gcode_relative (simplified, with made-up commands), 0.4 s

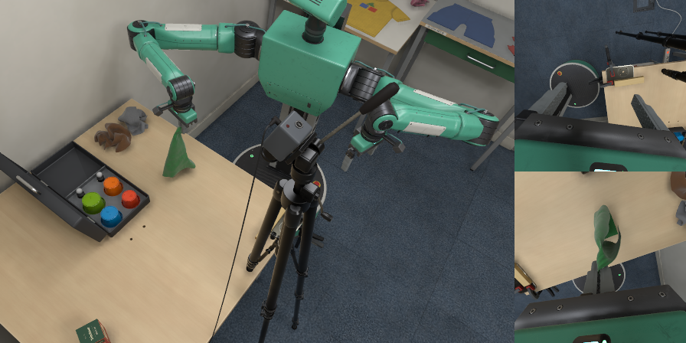R 469 -302 282, 0 0 -100, -36 -93 1, 2. L 409 318 441, 0 0 -100, 89 -46 0, 110. Base. Camera 1292 260 1418, -56 -17 -81, -43 90 11

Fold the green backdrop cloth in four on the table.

T1 G91 G1 X9.9 Y15.0 Z36.7 A0.0 B0.1 C16.2 S0.0
